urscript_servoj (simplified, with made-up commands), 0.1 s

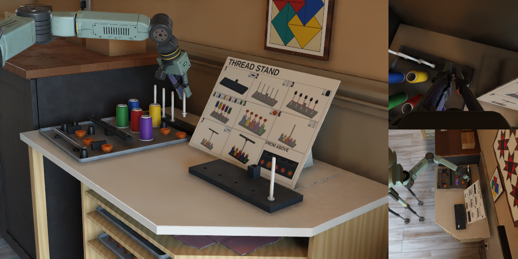R joints -45 97 92 88 108 70 123, 914 31 142, 50 8 -86, 16 -99 0, 6. Torso joints 602. Base. Camera -231 -1182 538, 67 68 -30, 72 -69 2
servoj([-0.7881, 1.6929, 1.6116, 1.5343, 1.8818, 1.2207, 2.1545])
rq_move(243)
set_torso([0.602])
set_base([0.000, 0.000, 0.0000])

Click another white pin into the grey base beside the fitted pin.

servoj([-0.7696, 1.7197, 1.6095, 1.6522, 1.8932, 1.2619, 2.0400])
rq_move(255)
set_base([0.000, 0.000, 0.0001])
